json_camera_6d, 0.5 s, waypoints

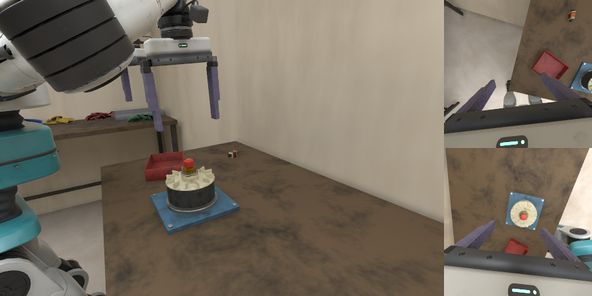R -76 -66 516, 8 93 35, -85 25 -46, 128. L -311 -185 845, 5 96 29, 78 14 -61, 128. Base. Camera 292, -5 -96 -29
{"right": {"position": [-0.076, -0.066, 0.516], "rotation": [0.519, 0.256, -0.816, -0.851, 0.248, -0.463], "gripper": 0.128}, "left": {"position": [-0.311, -0.185, 0.845], "rotation": [0.626, -0.254, 0.737, 0.778, 0.145, -0.611], "gripper": 0.128}, "base": [0.000, 0.000, 0.000]}

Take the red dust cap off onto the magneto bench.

{"right": {"position": [-0.082, -0.063, 0.502], "rotation": [0.513, 0.226, -0.828, -0.857, 0.189, -0.479], "gripper": 0.128}, "left": {"position": [-0.311, -0.185, 0.845], "rotation": [0.626, -0.254, 0.737, 0.778, 0.145, -0.611], "gripper": 0.128}, "base": [0.000, 0.000, 0.000]}
